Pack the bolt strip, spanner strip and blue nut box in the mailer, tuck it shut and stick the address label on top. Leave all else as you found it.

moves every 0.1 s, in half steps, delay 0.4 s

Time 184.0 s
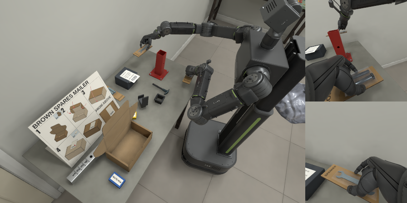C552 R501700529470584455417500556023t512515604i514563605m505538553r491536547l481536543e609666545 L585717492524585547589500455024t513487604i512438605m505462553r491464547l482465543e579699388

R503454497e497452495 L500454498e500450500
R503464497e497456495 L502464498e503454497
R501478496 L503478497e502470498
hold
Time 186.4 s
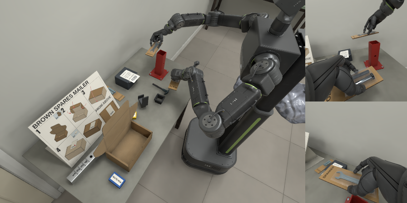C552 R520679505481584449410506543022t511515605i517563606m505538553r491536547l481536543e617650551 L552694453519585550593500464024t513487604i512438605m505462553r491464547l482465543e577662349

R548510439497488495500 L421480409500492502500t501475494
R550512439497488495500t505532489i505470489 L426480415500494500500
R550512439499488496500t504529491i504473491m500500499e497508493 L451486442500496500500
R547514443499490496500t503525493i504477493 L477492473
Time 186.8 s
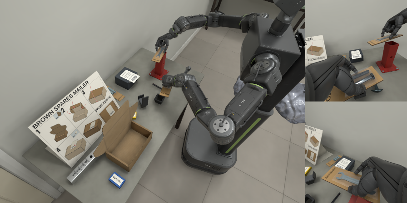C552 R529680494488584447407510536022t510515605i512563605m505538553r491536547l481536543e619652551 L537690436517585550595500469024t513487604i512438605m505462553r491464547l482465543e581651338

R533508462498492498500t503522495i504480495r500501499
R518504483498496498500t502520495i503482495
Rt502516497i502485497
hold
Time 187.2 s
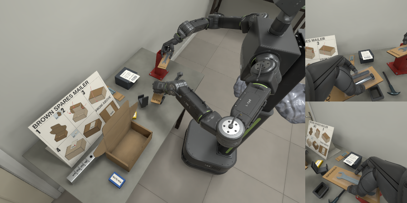C552 R537682482494584445405512530022t512515605i512562605m505538553r491536547l481536543e619654550 L526688423515585551596500472024t512487604i512438605m505462553r491464547l482465543e584643332

hold
hold
hold
R502498502 L505498503
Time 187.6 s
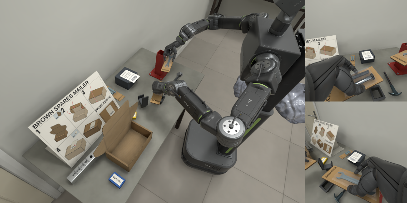C552 R541684479496583445405514527022t512515605i513563605m505538552r491537547l481536542e619655549 L525688423515585551596500472024t512487604i512438605m505462553r491464547l482465543e584643332

hold
hold
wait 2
B500503499
B499509498
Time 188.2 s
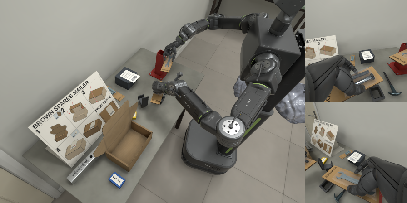C552 R540683479496583445405514527022t513515605i513563606m505538552r491537547l481536542e619655549 L526688423515585551596500472024t512487604i512438605m505462553r491464547l482465543e584643332

B498516496
B498522495
B497528493
B497534492
B497540490
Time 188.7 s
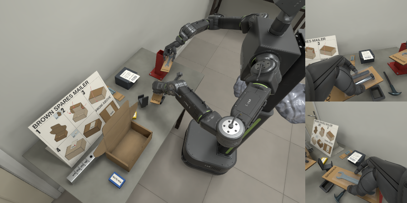C552 R540683479496583445405514528022t513515605i513563606m505538552r491537547l481536542e619655548 L525688422515585551596500472024t512487604i512438605m505462553r491464547l482465543e584643330

B496545489
B495549488
B495553487
B495557485
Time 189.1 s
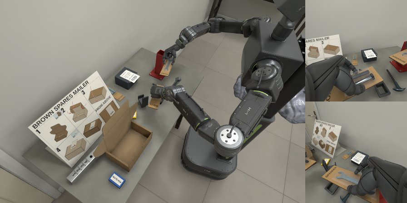C552 R539683469495583445405514529022t513515605i513563606m505538552r491537547l481536542e619655537 L523688413516585550595500470024t512487604i512438605m505462553r491464547l482465543e579643320

B495561485
B495564485
B494565484
B494567483
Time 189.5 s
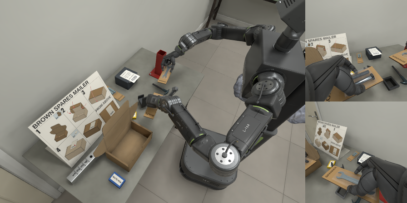C552 R536683452493583445407514533023t513515605i513563606m505538552r491537547l481536542e619655518 L518688397518585550594500467024t512487604i512438605m505462553r491464547l482465543e571643302

R504498501 B494568483
B495568483
B495567483
B494567483
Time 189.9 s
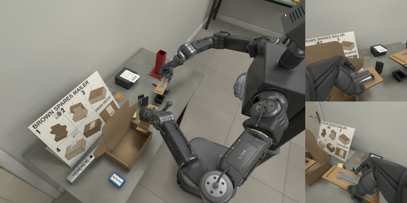C552 R531683431490583446408514537023t513515605i513563606m505538552r491537547l481536542e617655493 L510688377520585549593500462024t512487604i512438605m505462553r491464547l482465543e559643280

B494565484
B494563485
B495560485
B495557486
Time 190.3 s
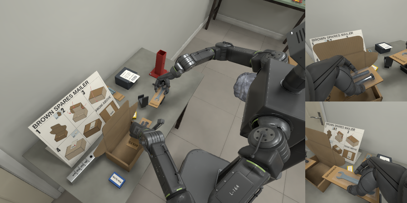C552 R525683409488583446410514542023t513515605i513563606m505538552r491537547l481536542e614655466 L501688355523585548590500457024t512487604i512438605m505462553r491464547l482465543e545643256

B495553487
B496548488
B496543489
B496538491
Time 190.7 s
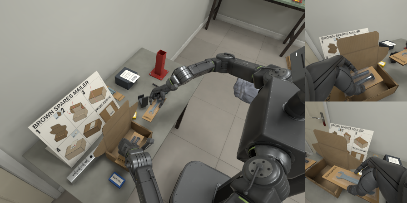C552 R518683388485583447412514546023t513515605i513563606m505538552r491537547l481536542e610655441 L492688336525585547588500453024t512487604i512438605m505462553r491464547l482465543e531643235

B497533492
L504498501 B498527493
B498521495
B499514497
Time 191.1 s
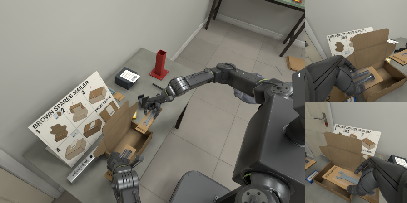C552 R512683372483583447414514550023t513515605i513563606m505538552r491537547l481536542e606655421 L484688321527585546586500450024t512487604i512438605m505462553r491464547l482465543e519643219

B499508498
hold
hold
hold
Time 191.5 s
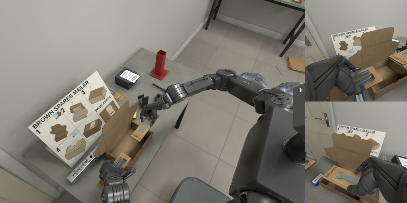C552 R508683363482583448415514551023t513515605i513563606m505538552r491537547l481536542e603655410 L479688312528585545585500448024t512487604i512438605m505462553r491464547l482465543e512643210

hold
hold
R491514496
R478530495
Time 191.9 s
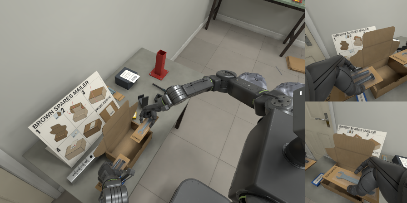C552 R508683362482583448415514552023t513515605i513563606m505538552r491537547l481536542e603655409 L479688311528585545585500448024t512487604i512438605m505462553r491464547l482465543e511643208

R465550492
R453562490500498500500t502518496i502483496
R445574488t502521494i503479494
R437580487t502525493i503476493
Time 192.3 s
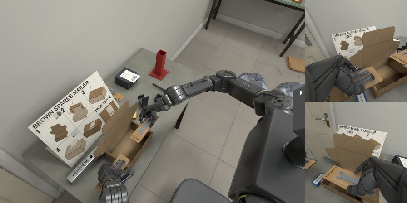C552 R508684362482583448415514552023t513515605i513563606m505538552r491537547l481536542e602655408 L479688311528585545585500448024t512487604i512438605m505462553r491464547l482465543e511643208

R435584486500500502500t503528491i503473491
R439582487500500502500t503531489i503470488
R459556489t504534487i503467486
R483526494
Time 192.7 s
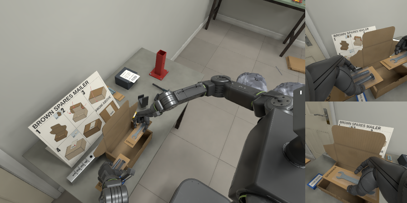C552 R499695360483583447415514551023t513515605i514563606m505538552r491537547l481536542e596660403 L479688311528585545585500448024t512487604i512438605m505462553r491464547l482465543e511643208

R498506500
Rt502531489i505470489
Rt501523494i504478494
R502502500t500516497i503485497
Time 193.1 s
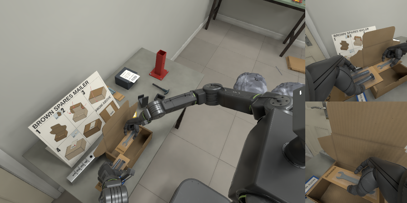C552 R488709358483583447415515550022t513515605i513563605m505538552r491537547l481536542e588665395 L479688311528585545585500448024t512487604i512438605m505462553r491464547l482465543e511643208

R502524500e497502495
R502550498
R504568499
R504574501t501518496i501483496
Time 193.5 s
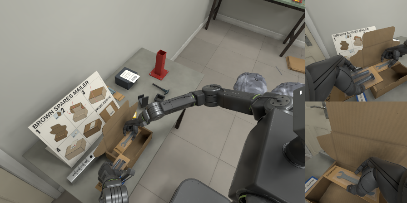C552 R488710357483583447415514550022t514515605i512563605m505538552r491537546l481536542e587666394 L479688311528585545585500448024t512487604i512438605m505462553r491464547l482465543e511643208

R504574501t501521494i502479494
R504572501t502525493i503476493
R504558501t502528491i503473491
R504544501t503532489i504470489
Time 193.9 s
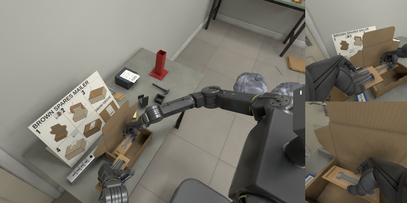C552 R488717357483583447415514550023t513515605i513563606m505538552r491537547l481536542e587668392 L479688311528585545585500448024t512487604i512438605m505462553r491464547l482465543e511643208

R504534501t503535487i504467486
R504528501t503527492i500474491
R502518500t502515494i494488495
R502506500t503510497i499491498m500500501r500500501
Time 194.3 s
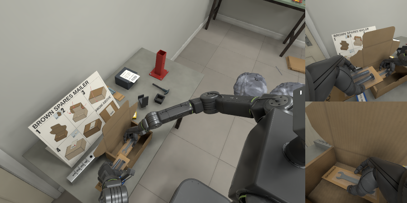C552 R488730357483583447415514550023t513515605i514563606m505538552r491537547l481536542e587672387 L479688311528585545585500448024t512487604i512438605m505462553r491464547l482465543e511643208

Rt502490505i497512505m500499510r500497509l501497508
Rt502493505i498508505
Rt502494504i499505504
Rt500500502l500500502
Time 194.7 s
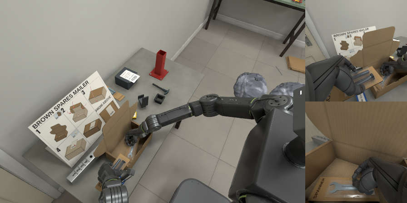C552 R488736357483583447415514550000t511536599i516542600m505538552r491537547l481536542e586674385 L479688311528585545585500448024t512487604i512438605m505462553r491464547l482465543e511643208

Rt500503501i501495500
Rt500504501i501494500
R502498500t499500500i500498500
R502480500t499490499i499508499
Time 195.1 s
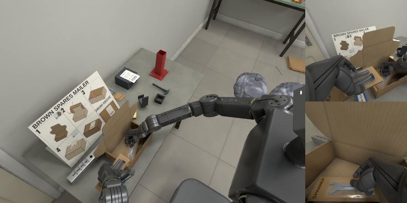C552 R488736357482583447415514550000t513531604i513551605m505537561r491533555l482532550e586674385 L479688311528585545585500448024t512487604i512438605m505462553r491464547l482465543e511643208

R502456500t499482498i499514499
R502426498t500485499i499515499
R504406499t500492500
R509394504498504502500 L507504514
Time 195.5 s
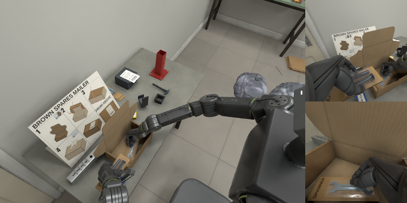C552 R488736357482583447415514550000t513533605i514546606m505537562r491534555l482533550e586674385 L479688311528585545585500448024t512487604i512438605m505462553r491464547l482465543e511643208

R516392512497510503500e516470540 L511512533
R533408528495520505500 L516522557
R551430546492528507500 L519530572
R563450561492534510500 L525536585500498500500
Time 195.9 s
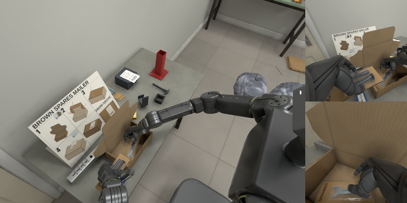C552 R488725357482583447415514551018t513517604i513560605m505537562r491534555l482533550e588671389 L479688311528585545585500448024t512487604i512438605m505462553r491464547l482465543e511643208

R563462569493536515500 L527538594
R559470578494536517500 L528540600
R553474587499536516500e577500523 L527542602500498502500
R550474591501538515500e569496521 L527544602
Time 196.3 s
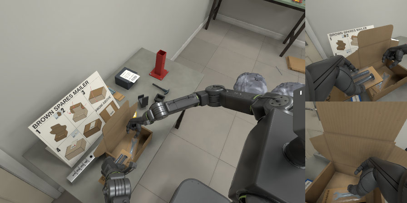C552 R492708362474581448421513559019t512517604i513561605m505537562r491534555l482533550e594668397 L481692320528585545585500447024t512487604i512438605m505462553r491464547l482465543e509649215

R544472589503540513500e558496515 L529544600
R539472586503540515500e551498509 L529544600
R533472583503538515500 L528542598
R522480558503526513500 L521530572502496500500
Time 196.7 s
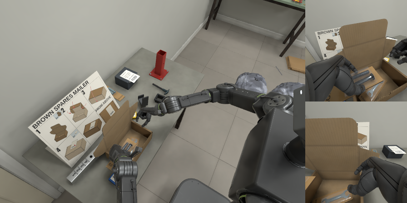C552 R502702376455576453435508575019t512517604i513561605m505537562r491534555l482533550e609669402 L485699337528585545585499448024t512487604i512438605m505462553r491464547l482465543e506659230

R512490529503514507500 L512516537
L504504509500498502500
hold
hold
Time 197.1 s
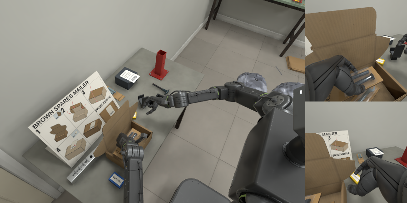C552 R508697392439572467455502589019t512517604i513561605m505537562r491534555l482533550e620668404 L489707356528585545586499448024t512487604i512438605m505462553r491464547l482465543e508667248

hold
hold
hold
R500498498 L498496498
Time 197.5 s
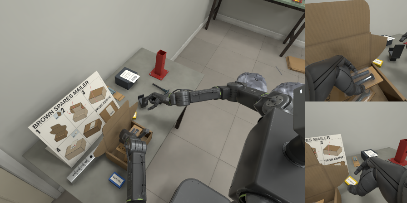C552 R510695397435571472460500592019t512517604i513561605m505537562r491534555l482533550e621669404 L491710361527585545586500449024t512487604i512438605m505462553r491464547l482465543e509669253

hold
Lt503475494
hold
hold
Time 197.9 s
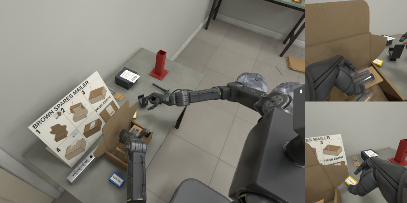C552 R510696397435571472460500592019t512517604i513561605m505537562r491534555l482533550e621669404 L491710361527585545586500449024t512487604i512438605m505462553r491464547l482465543e509669253

L503530497
L501562496e513516507
L501584496e518524510
L501584496e520524512
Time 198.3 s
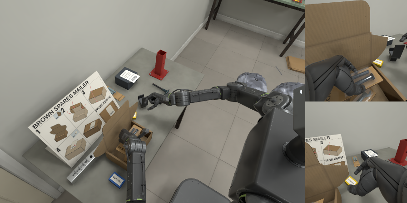C552 R509696397435571472460500592019t512517604i513561605m505537562r491534555l482533550e621669404 L490710361527585545586500449024t512487604i512438605m505462553r491464547l482465543e509669253

L501574494
L503562497
L503548497502500500500
L502536498
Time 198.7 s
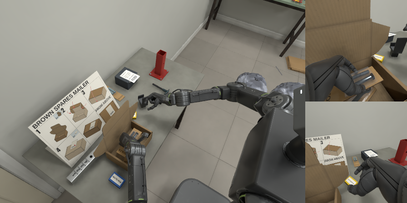C552 R509696397435571472460500592019t512517604i513561605m505537562r491534555l482533550e621669404 L490721361527585545586500449024t512487604i512438605m505462553r491464547l482465543e511672254

L500522498500500500500
hold
hold
hold
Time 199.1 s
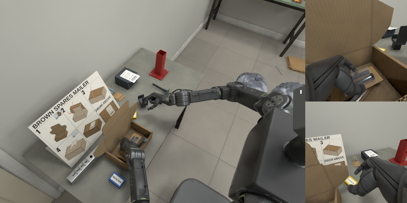C552 R510695397435571472460500592019t512517604i513561605m505537562r491534555l482533550e621669404 L491732360527585546586500449024t512487604i512438605m505462553r491464547l482465543e514676256

hold
Lt501487498i502512498
Lt499500500i500500501
Lt500501500i500499500
Lt500501500i500499500
Lt500501500i500498499
Lt500502500i500497500
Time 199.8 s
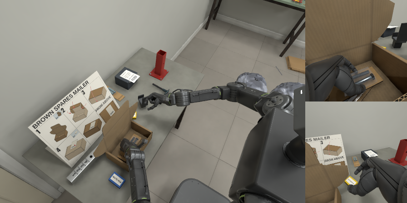C552 R510696397435571472460500592019t512517604i513561605m505537562r491534555l482533550e621669404 L490734360527585545586500449025t513488604i512438606m505462553r491464547l482465543e515677257

Lt500507500i500490500m500501504r500500502l500502502
L502498498t499513499i500487500m500500505r500501503l500501502
Lt500515500i501484500m500500505r500503504l501502505
Lt500514499i501485499m500500505r500501505l501501503
Lt500507500m500501504l500500502
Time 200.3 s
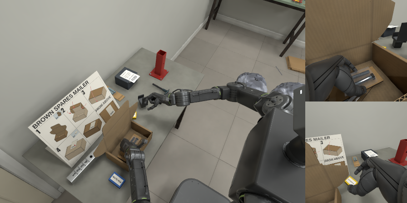C552 R509696397435571472460500592019t512517604i513561605m505537562r491534555l482533550e621669404 L490734360527585545586500449029t513491605i512434605m505462553r491464547l482465543e515677257

Lm500501504r500500503l500500501
Lr500500502l500500501
Lr500500502
Ll500500501
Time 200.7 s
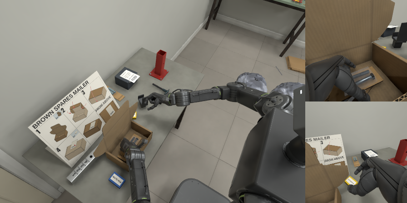C552 R510696397435571472460500592019t512517604i513561605m505537562r491534555l482533550e621669404 L490734360527585545586500449056t513507604i513415605m505463559r492466552l482467547e515677257

Lr500500501l500500501
Ll500500501
hold
L500496498l501500501
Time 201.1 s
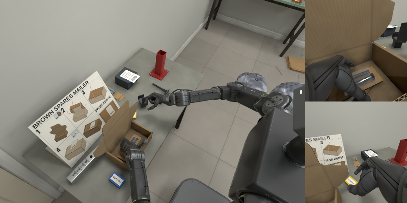C552 R510696397435571472460500592019t512517604i513561605m505537562r491534555l482533550e621669404 L490734360527585545586500449057t512508604i513413604m505464562r492466555l482467549e515677257

L500492498
L502476498
L502454498
L503428497
L505406495
L502404480e468464469
L493414456502502498500e468458448
